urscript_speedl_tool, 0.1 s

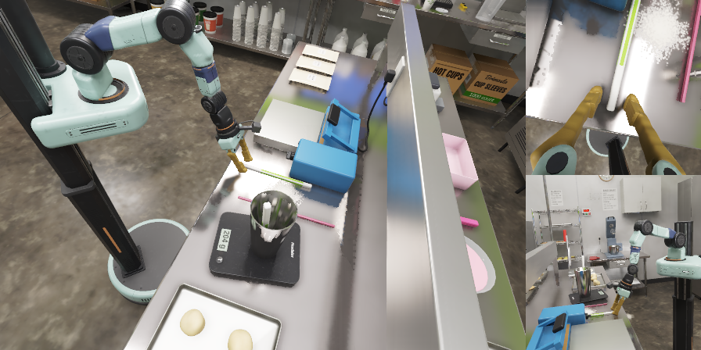R 10 627 586, 43 90 -13, -30 0 -95, 36. Camera 649, 8 75 65, 99 -11 0

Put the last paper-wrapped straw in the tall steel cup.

speedl(in_tool([0.001, 0.004, 0.004, 0.00, 0.00, 0.00]), a=5)
rq_move(162)
